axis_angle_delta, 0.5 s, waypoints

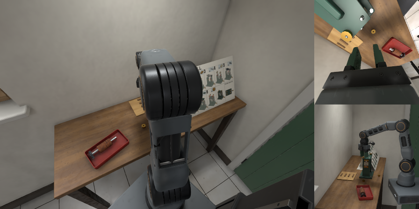R 381 -216 990, -1 -1 -100, -63 78 0, 34. Base. Head -45 46. Camera -3 109 1443, 49 -49 -72, -71 -70 0

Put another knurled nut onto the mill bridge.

position: 0.4 3.1 -6.6; rotation: 0.01 0.00 1.00 53.1
base: 0.0 0.0 0.0
